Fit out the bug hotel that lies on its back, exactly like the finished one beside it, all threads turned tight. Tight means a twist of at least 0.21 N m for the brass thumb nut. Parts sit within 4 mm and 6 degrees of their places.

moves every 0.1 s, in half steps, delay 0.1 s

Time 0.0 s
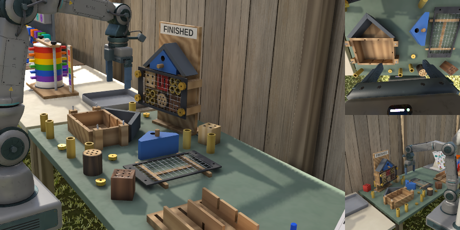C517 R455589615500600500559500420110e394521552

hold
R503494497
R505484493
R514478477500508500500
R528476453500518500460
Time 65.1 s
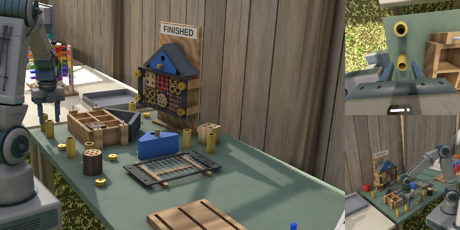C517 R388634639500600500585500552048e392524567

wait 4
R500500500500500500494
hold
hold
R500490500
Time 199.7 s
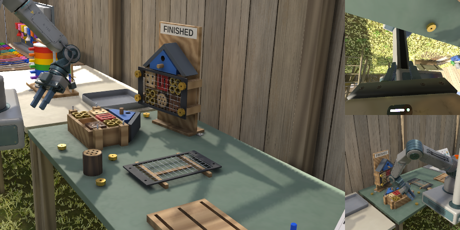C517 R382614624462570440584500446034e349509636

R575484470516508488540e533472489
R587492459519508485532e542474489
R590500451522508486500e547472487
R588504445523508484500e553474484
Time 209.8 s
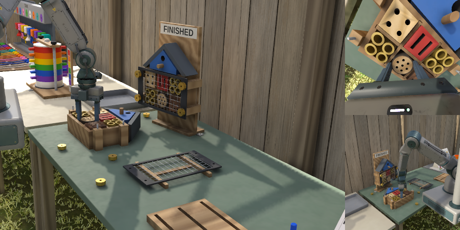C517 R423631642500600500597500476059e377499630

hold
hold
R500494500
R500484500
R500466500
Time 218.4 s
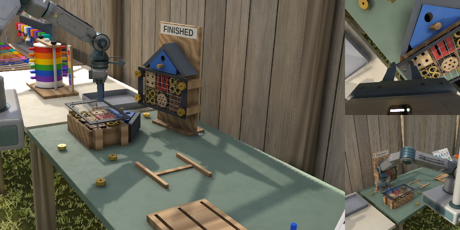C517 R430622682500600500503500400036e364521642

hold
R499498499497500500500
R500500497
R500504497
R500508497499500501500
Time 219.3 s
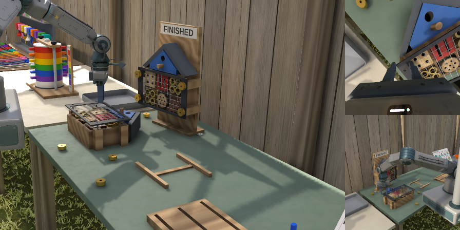C517 R430624681499600499503499400036e365522643

R499510499
R500508500
R500504500
hold
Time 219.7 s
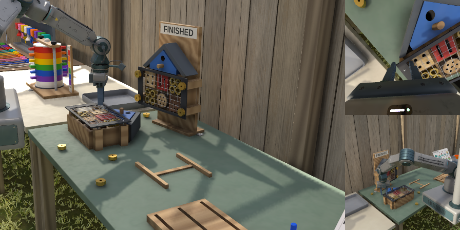C517 R430626681499600499503499400036e364524643

hold
hold
R500504500
R500508500
R501510499
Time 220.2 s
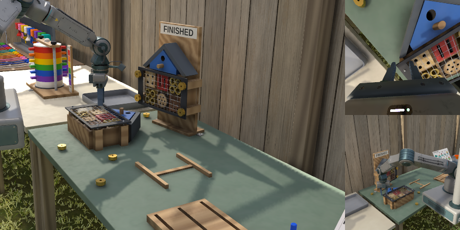C517 R430627682499600499503499400036e364524643

R501510499
hold
hold
hold
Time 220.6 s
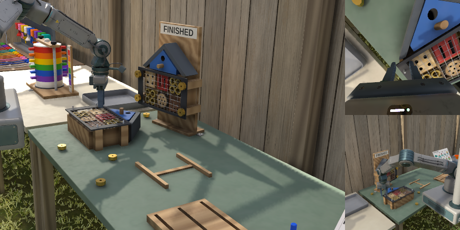C517 R430629681499600499503499400036e365526644

R499502499500500500510
R499502499500500500509
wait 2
R500496500
R500486500
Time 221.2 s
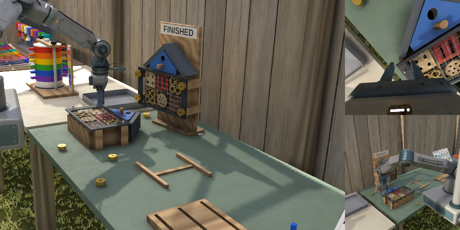C517 R430629681499600499503499400045e365526644

R500466500
R500446500
R502440493500496500500e489468488
R504450480500492500500
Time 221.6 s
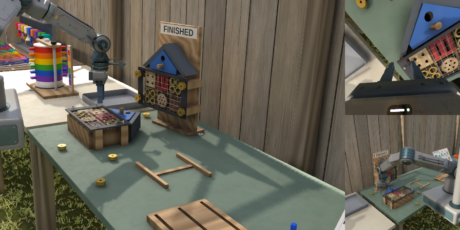C517 R430622681499600499503499400045e364521642

R509464465500484500500
R514476450500476500500
R519488437500468500500
R519494432499464499500
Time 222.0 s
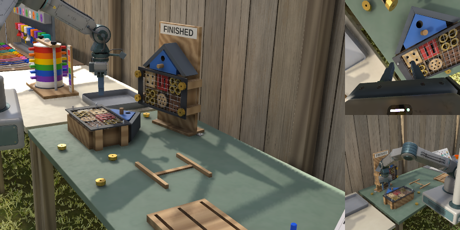C517 R431614675499600499515499401045e363513639

R521498427499464499500e516468482
R519500426499464501500e519470483
R521504425499462501500
R521506425500462500500
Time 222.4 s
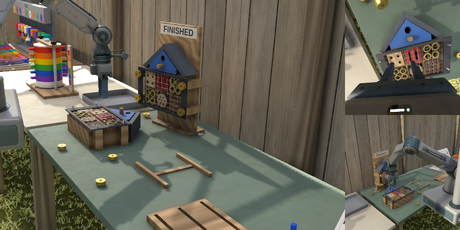C517 R435613659500600499540499409045e367506635

R521506425499464499500
R519506423499464499500e534474478
R521508425500462500500e537476478
R521510425500462500500
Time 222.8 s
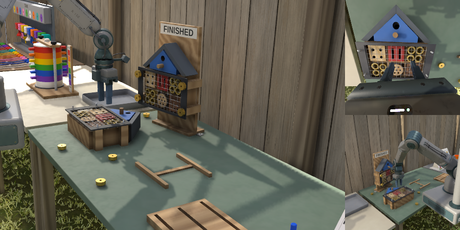C517 R440614643500600499564499423045e374498630

R521510425500462500500
R519512423499462501500
R519514423497464500500
R521514425499464499500e550486469
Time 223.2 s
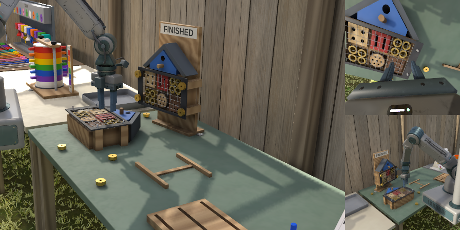C517 R444617627500600500583500444045e385493623

R519516426500462500500e554488467
R519520426500462500500e558490463
R521524425500462500500e564494461
R519528426500462500500
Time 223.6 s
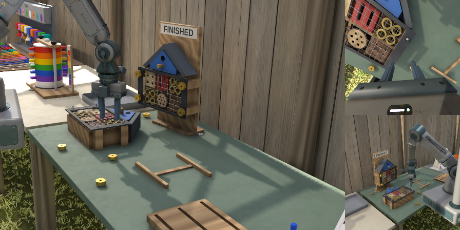C517 R448620611501600500595499469045e397490616

R518536430500466500500
R516546437500468500500
R512554451499474501500
R506554471499486501500e558532480
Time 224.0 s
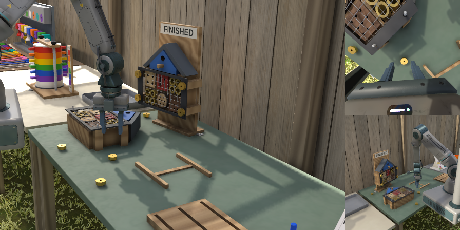C517 R452628596501600500600499495045e413491606

R502544487500494500500e540528488
R502530496
R501516499
hold
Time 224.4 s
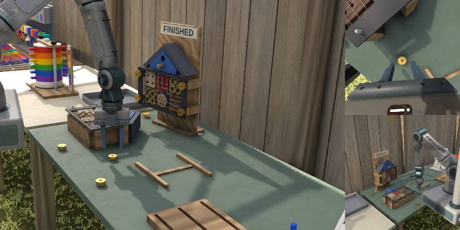C517 R453638592500600500600500502045e422497602

hold
R500500500
hold
hold
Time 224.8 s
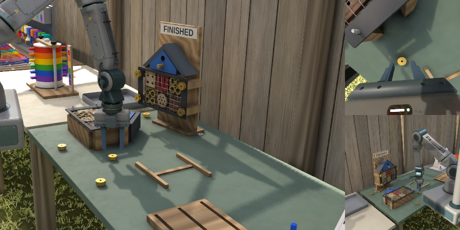C517 R453639592500600500600500501045e423498602

hold
R500500500500494500500
R499502499500486500500
R499508499500476500500
R500516497500468500500
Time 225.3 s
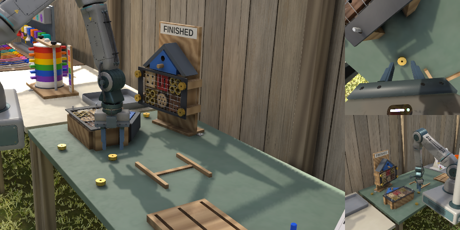C517 R453639592500600500600500506045e423498601

R499528499500472500500
R499536499500484500500
R499532499500494500500
R500520500500498500500
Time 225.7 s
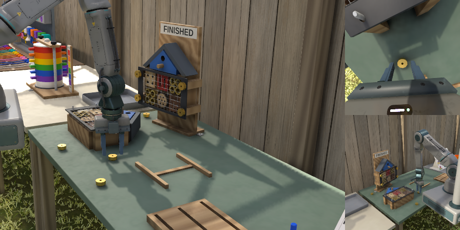C517 R453644592500600500597500525045e430501597

R500510500
R500504500
hold
hold
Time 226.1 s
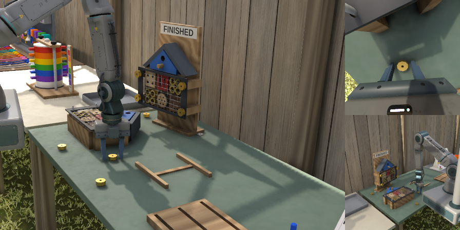C517 R453647592500600500597500525045e432503595

R500500500500500500474
hold
hold
hold
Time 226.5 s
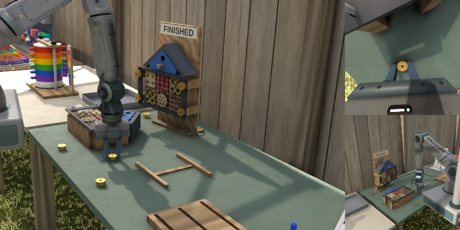C517 R453647592500600500597500525027e432503595

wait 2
R500488500500500500490
R500474500e475482517
R500450500e455464525
R499428501e438452524
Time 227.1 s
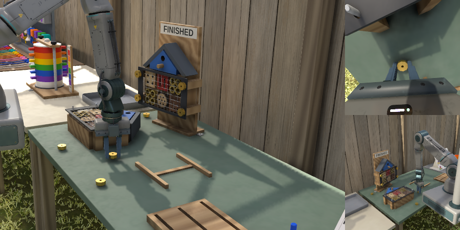C517 R453645592500600500597500525027e430501597

R497410503500494500500e424440520
R493406507500488500500
R489420512500480500500
R486438518499470501500
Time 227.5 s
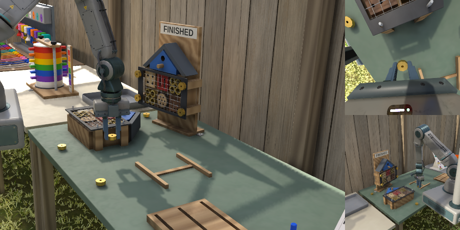C517 R452627593500600501596499530027e415489600

R486456521499464501500
R483466523500462500500
R482474522500462500500
R482478522500462500500
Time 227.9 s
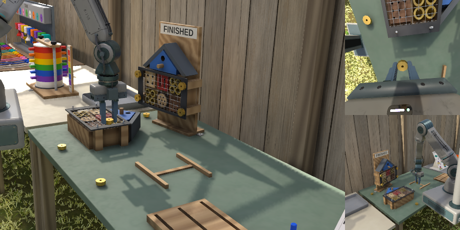C517 R449616597500600500585500552027e405481599

R482482525500462500500e475488499
R483484526500462500500
R482488525500464500500
R482488522500464500500
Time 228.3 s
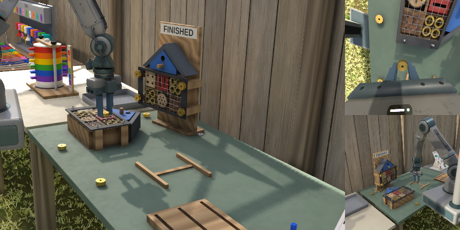C517 R445612602500600500567500574027e400478598

R482490522500462500500
R480492523500462500500
R482494525500462500500
R480498523500462500500
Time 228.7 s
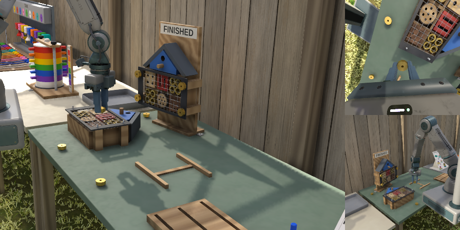C517 R441610607500600500544500590027e397476597

R483502520500464500500
R485506519500468500500
R488510516500474500500e515502492
R489516512500480500500e522504491
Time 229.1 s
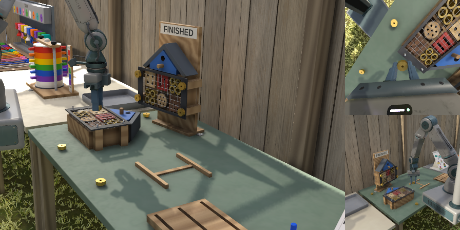C517 R437611611500600500519500598027e396476596

R494520505501488501500e523508495
R497518503e520510501
R499510501e511504501
Re503500500
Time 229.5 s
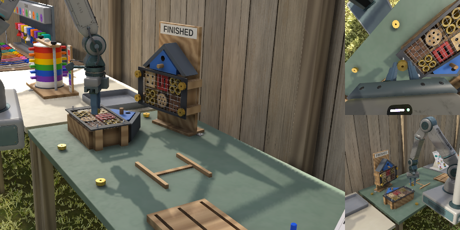C517 R436614613500600501509500600027e401477595

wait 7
R500500500
R501502501
R503506500
R503510500
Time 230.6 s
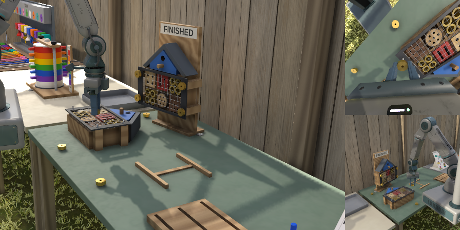C517 R436615613500600501509499600027e401477596

R503510500e514508498
R503510500499500501500e516506497
R503508500e513506499
R501510501e510506502
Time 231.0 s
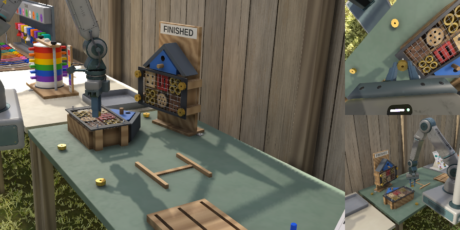C517 R436617614499600500509500600027e404479596

R501510501
R501510501
R503510500
R501510499
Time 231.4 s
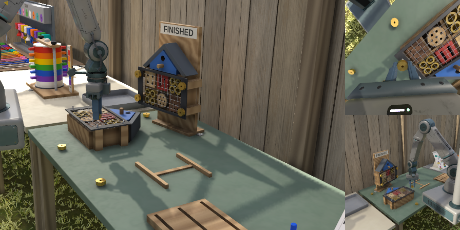C517 R437619614499600500509500600027e406480596

R500510500
R500510500
R500510500
R500508500
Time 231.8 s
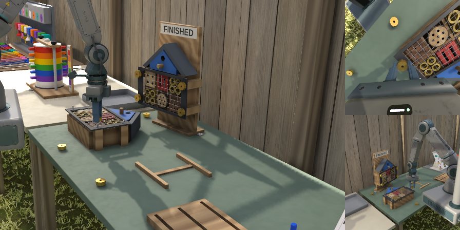C517 R437622614499600500509500600027e408482597

R500506500
R500506500
R500508500
R500510500
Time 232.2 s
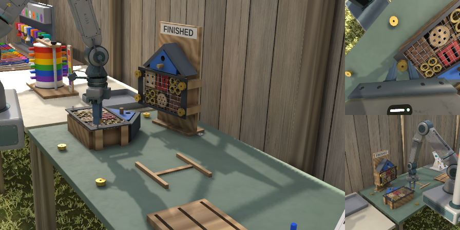C517 R437623614499600500509500600027e409483598

R499510499
R499510499
R500506500
hold
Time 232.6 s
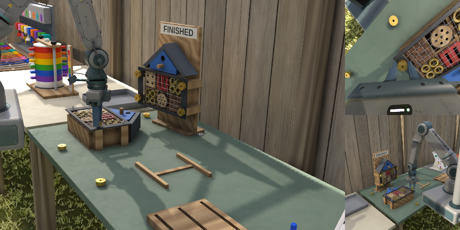C517 R437625614499600500509500600027e410485599

R500502500
hold
hold
R500502500500536500500
R500502500500576500500
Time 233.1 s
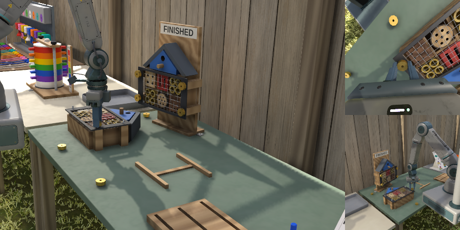C517 R437626614499600500512500599027e410485599

R500502500500602500500
R500502500500614500500
R500502500500618500500
R500502500500620500500e471508534
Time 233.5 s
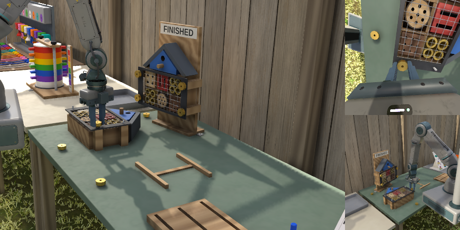C517 R437626614499600500577500564027e407485602

R500502500500620500500
R500502500501620499500
R500502500501620499500e467514538
R500502500500622500500
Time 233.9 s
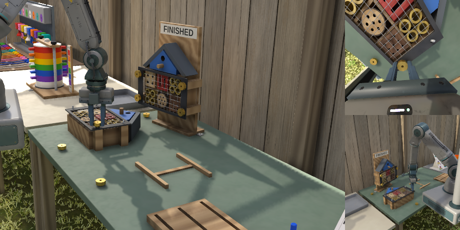C517 R437626614500600501598500482027e401487609

R500502500500622500500
R501502501501620499500e464520538
R501500501501620499500
R501500501501620499500
